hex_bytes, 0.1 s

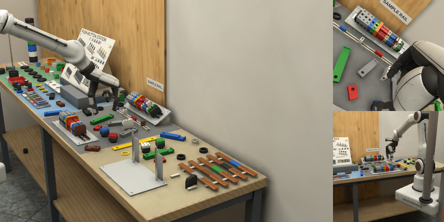R -257 643 1786, -2 100 0, 84 1 54, 40, tips 21 23 177, 21 109 178, 9 61 104, -14 56 89, -31 56 82. Base. Camera 1532, 0 34 94, 100 0 0

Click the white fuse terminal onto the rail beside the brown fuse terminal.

7E4901812800800800B4180080080080080080080080080080080080080280180C800800800
